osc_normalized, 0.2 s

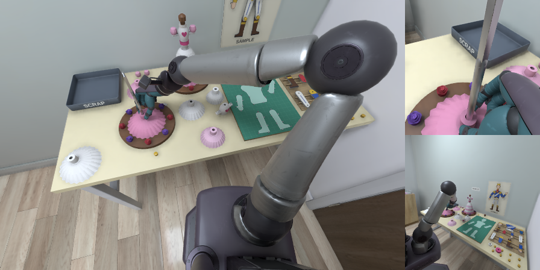R 381 382 68, -38 30 -88, 62 79 0, 9, tips 15 30 124, 16 64 125, 7 45 63, -10 43 56, -22 42 51. Base. Camera 10 156 547, 52 2 -86, 3 -100 0

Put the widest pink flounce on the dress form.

[-0.003, 0.000, 0.002, 0.000, 0.000, 0.000, 1.00, 0.000, 0.000, 0.000, 0.000, 0.000, 0.000, 0.000, 0.000, 0.000, 0.000, 0.000, 0.000, 0.000, 0.000, 0.000, 0.000, 0.000, 0.000]
